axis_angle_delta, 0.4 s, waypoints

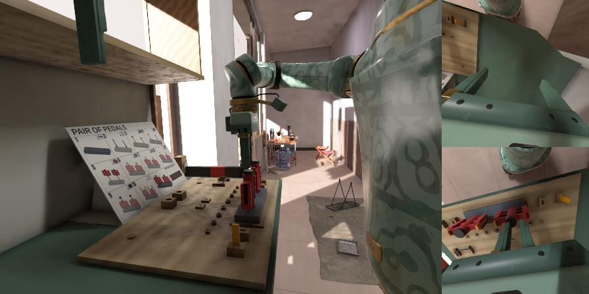R 377 -173 962, -1 0 -100, 4 100 0, 18. L 460 268 1141, 0 0 -100, 0 100 0, 110. Base. Camera 299 397 1078, 24 -96 -13, -97 -24 -5

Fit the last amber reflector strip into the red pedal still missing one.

right position: 0.4 14.5 -4.1; rotation: 0.22 -0.64 0.73 1.1
left position: 0.0 0.0 0.0; rotation: -0.87 -0.49 0.00 0.1
base: 0.0 0.0 0.0
